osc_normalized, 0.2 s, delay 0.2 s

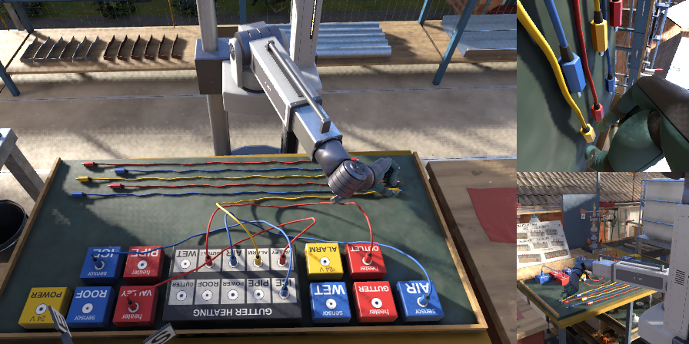R 543 347 42, 20 77 -60, -97 22 -4, 7, tips 15 29 122, 15 66 123, 6 36 87, -9 32 78, -18 32 71. Base. Camera 1138 -63 849, -64 4 -77, 6 100 0

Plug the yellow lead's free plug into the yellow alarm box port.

[0.003, 0.002, -0.024, 0.000, 0.000, 0.000, 0.84, 0.000, 0.000, 0.000, 0.000, 0.000, 0.000, 0.000, 0.000, 0.000, 0.000, 0.000, 0.000, 0.000, 0.000, 0.000, 0.000, 0.000, 0.000]
